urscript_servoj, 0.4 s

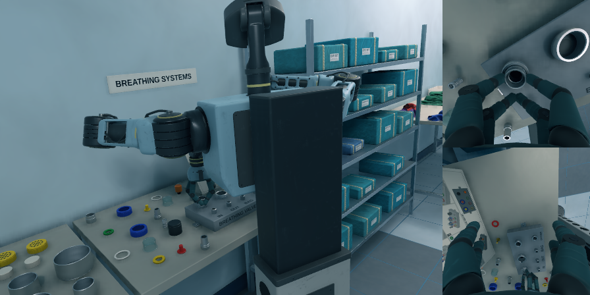R joints 103 61 -91 112 -80 98 45, 434 -242 236, 0 0 -100, -99 -13 0, 112, tips 19 -66 131, 19 66 131, -19 66 131, -19 -66 131. L joints 92 41 -109 130 -101 75 -12, 326 100 72, 0 0 -100, -20 -98 0, 28, tips 19 21 130, 19 -23 131, -19 -6 130, -19 5 130. Torso joints 727. Base. Camera -654 402 525, 90 -36 -25, -39 -92 -9
servoj([1.8050, 1.0635, -1.5820, 1.9608, -1.3929, 1.7047, 0.7800]) # right
rq_move(0) # right
set_thumb([0.019, -0.066, 0.131]) # right
set_index([0.019, 0.066, 0.131]) # right
set_middle([-0.019, 0.066, 0.131]) # right
set_ring([-0.019, -0.066, 0.131]) # right
servoj([1.6010, 0.7122, -1.8958, 2.2631, -1.7542, 1.3173, -0.2063]) # left
rq_move(191) # left
set_thumb([0.019, 0.021, 0.130]) # left
set_index([0.019, -0.023, 0.131]) # left
set_middle([-0.019, -0.006, 0.130]) # left
set_ring([-0.019, 0.005, 0.130]) # left
set_torso([0.727])
set_base([0.000, 0.000, 0.0000])

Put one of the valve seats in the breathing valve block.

servoj([1.6014, 0.7133, -1.8955, 2.2642, -1.7542, 1.3171, -0.2064]) # left
rq_move(194) # left
set_thumb([0.019, 0.022, 0.130]) # left
set_index([0.019, -0.024, 0.131]) # left
set_middle([-0.019, -0.007, 0.130]) # left
set_ring([-0.019, 0.006, 0.130]) # left
set_base([0.000, 0.000, -0.0002])
